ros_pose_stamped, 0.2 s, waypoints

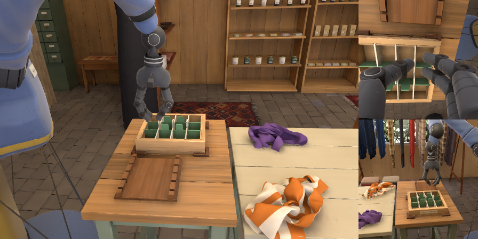R 490 -368 138, -6 3 -100, -83 56 7, 13, tips 0 -19 177, 15 17 178, -15 17 178. Camera 160 -1190 549, 42 80 -44, 88 -48 -3
pose: {position: {x: 0.4899, y: -0.3677, z: 0.1384}, orientation: {x: 0.468, y: -0.883, z: -0.028, w: 0.020}}
gripper: {position: 0.0133}
thumb: {thumb_x: 0.0000, thumb_y: -0.0187, thumb_z: 0.1768}
index: {index_x: 0.0152, index_y: 0.0175, index_z: 0.1778}
middle: {middle_x: -0.0152, middle_y: 0.0168, middle_z: 0.1778}

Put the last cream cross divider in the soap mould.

pose: {position: {x: 0.4746, y: -0.3831, z: 0.1703}, orientation: {x: 0.469, y: -0.883, z: -0.030, w: 0.020}}
gripper: {position: 0.0139}
thumb: {thumb_x: 0.0000, thumb_y: -0.0186, thumb_z: 0.1769}
index: {index_x: 0.0152, index_y: 0.0178, index_z: 0.1778}
middle: {middle_x: -0.0152, middle_y: 0.0169, middle_z: 0.1777}
